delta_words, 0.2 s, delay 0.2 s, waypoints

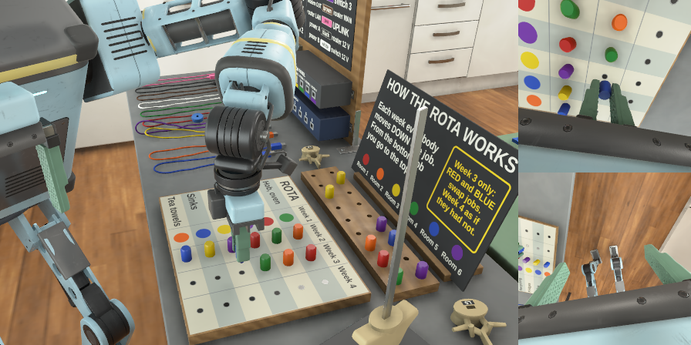R -247 264 356, 0 100 0, -69 0 -72, 110. L -35 494 597, 0 100 0, 29 0 -96, 16. Base. Camera 1307, -1 51 86, 100 1 0

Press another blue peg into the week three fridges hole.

R right 0 L down 30 tipaway 0 close 16 B500500500
